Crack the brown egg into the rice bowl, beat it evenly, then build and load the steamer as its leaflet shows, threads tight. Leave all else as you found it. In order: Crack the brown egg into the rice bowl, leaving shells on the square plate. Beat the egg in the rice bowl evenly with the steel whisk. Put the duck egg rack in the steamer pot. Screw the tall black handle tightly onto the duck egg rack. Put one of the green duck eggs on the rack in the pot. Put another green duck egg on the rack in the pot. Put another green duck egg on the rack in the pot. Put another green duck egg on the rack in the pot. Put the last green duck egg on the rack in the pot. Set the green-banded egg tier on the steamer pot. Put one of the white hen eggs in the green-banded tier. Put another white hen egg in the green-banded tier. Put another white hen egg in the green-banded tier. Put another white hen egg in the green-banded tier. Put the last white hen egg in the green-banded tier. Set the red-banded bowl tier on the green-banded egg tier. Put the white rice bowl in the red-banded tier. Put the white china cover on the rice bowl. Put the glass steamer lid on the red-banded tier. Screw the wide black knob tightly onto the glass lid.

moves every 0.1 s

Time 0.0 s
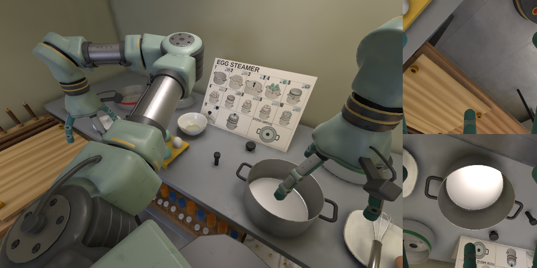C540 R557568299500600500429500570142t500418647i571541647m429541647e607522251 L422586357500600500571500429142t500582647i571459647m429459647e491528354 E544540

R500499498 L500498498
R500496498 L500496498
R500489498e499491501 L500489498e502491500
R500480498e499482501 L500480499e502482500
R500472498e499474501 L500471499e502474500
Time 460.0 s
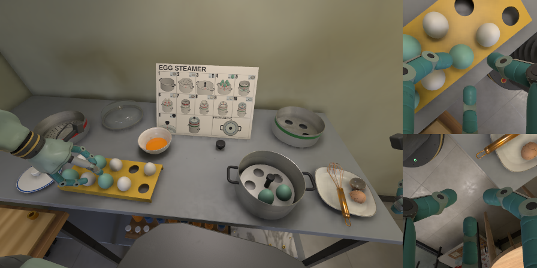C544 R606583288500600500598500518036t500474646i522513647m478513647e644527229 L419607326538590519590468472046t500531647i527484647m473484647e359557255 E514544

hold
hold
hold
hold
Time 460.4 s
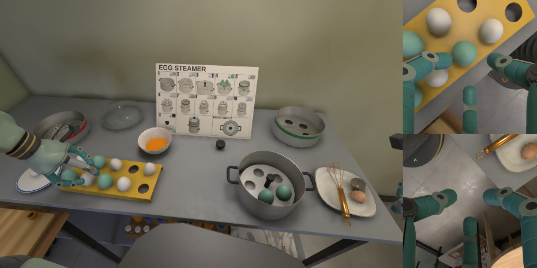C544 R606583288500600500598500518036t500474646i522513647m478513647e643527229 L418607325538591519590468472046t500531647i527484647m473484647e359557254 E514544

hold
hold
L501498499
hold
hold
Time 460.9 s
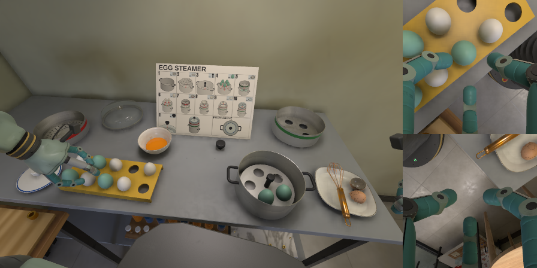C544 R606583288500600500598500518036t500474646i522513647m478513647e643527229 L418607325538591519590468472046t500531647i527484647m473484647e359557254 E514544

hold
L502511503t500504500i503498500m497498500
L504524506i504498500m496498500
L506533507
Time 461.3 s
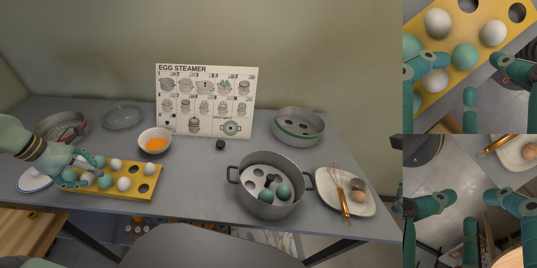C544 R606583288500600500598500518036t500474646i522513647m478513647e643527229 L419611327538591519590468472051t500534647i529483647m471483647e359557255 E514544

L506533505
L505529503
L504523501
L503514500
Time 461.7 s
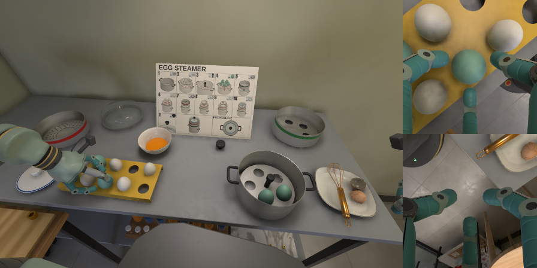C544 R606583288500600500598500518036t500474646i522513647m478513647e643527229 L421623328538591519590468472055t500535647i531482647m469482647e360556259 E514544

hold
hold
hold
Lt500495500i496502500m504502500
Lt500494500i495503500
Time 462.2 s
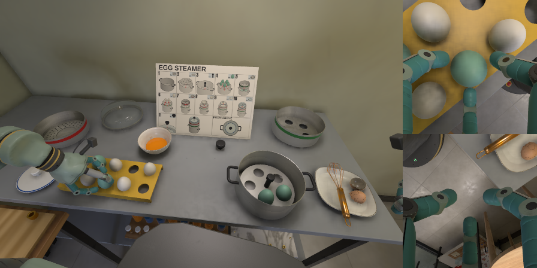C544 R606583288500600500598500518036t500474646i522513647m478513647e643527229 L421624328538591519590468472051t500533647i529483647m471483647e360556260 E514544

Lt500494500m505502500
Lt500494500i495503500m505503500
Lt500494500i495503500m504503500
Lt500497500m504503500
Lt500500499i500500499m505503500
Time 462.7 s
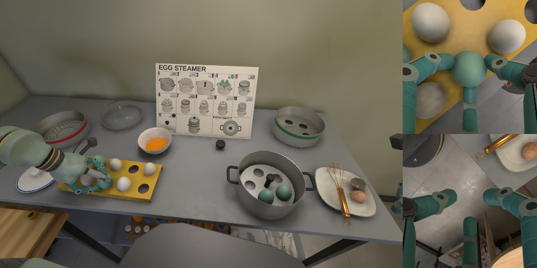C544 R606583288500600500598500518036t500474646i522513647m478513647e643527229 L421623328538591519590468472040t500527647i525485647m475486647e360556260 E514544

Lt500495498i495503498m504502498
Lt500491497i491506497m508504497
Li490506496
Li491505497m507504497
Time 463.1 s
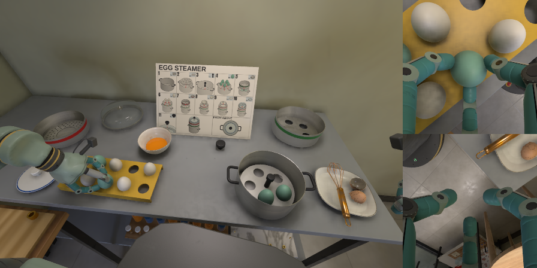C544 R606583288500600500598500518036t500474646i522513647m478513647e643527229 L421623328538591519590468472038t500526647i525486647m477486647e360556260 E514544

hold
hold
L500488499i491506497
L501476500e500503498
L509461503
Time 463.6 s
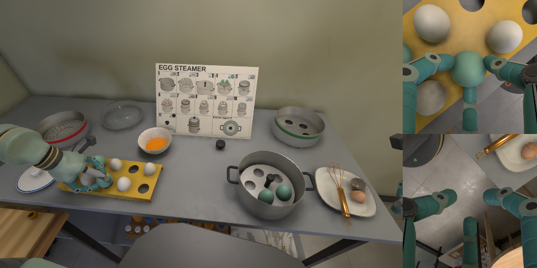C544 R606583288500600500598500518036t500474646i522513647m478513647e643527229 L421621328538591519590468472037t500525647i524485647m477487646e360556259 E514544

L520455507
L536460512i490507496m508505497
L549470517500499500500t500492497i489508495m509505496
L558483519t500491497i488509495m510506496
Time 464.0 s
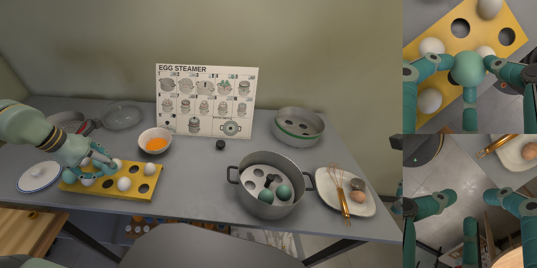C544 R606583288500600500598500518036t500474646i522513647m478513647e644527229 L429608331538591519590468472037t500525647i524485647m477487646e361553269 E514544

L562489519
L563493517501499500500m510505496
L564493516501499500500e536477567
L564494514501498500500
